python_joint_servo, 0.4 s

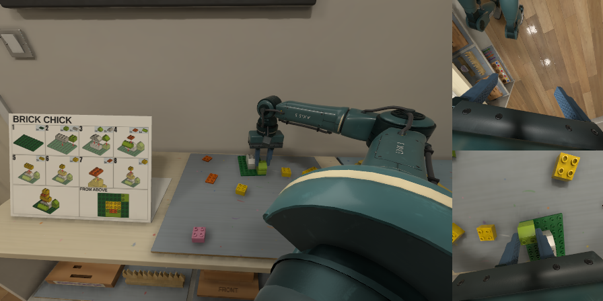R joints 71 96 -74 97 -88 88 -133, 336 -554 61, 0 0 -100, 72 69 0, 31. L joints 2 117 31 123 -48 99 -136, 281 308 276, 0 0 -100, 0 100 0, 110. Torso joints 255. Base. Head -49 32. Camera 87 -66 445, 56 -64 -53, -75 -66 0
right.servo_j([1.241, 1.679, -1.283, 1.687, -1.537, 1.532, -2.321])
right.gripper.move(0.031)
left.servo_j([0.044, 2.048, 0.543, 2.151, -0.844, 1.735, -2.374])
left.gripper.move(0.110)
torso.move(0.255)
base.move(0.000, 0.000, 0.000)
head.move(-0.851, 0.562)

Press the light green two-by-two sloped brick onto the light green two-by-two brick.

right.servo_j([1.239, 1.679, -1.276, 1.686, -1.533, 1.539, -2.321])
right.gripper.move(0.001)
left.servo_j([0.047, 2.046, 0.543, 2.149, -0.843, 1.739, -2.374])
torso.move(0.254)
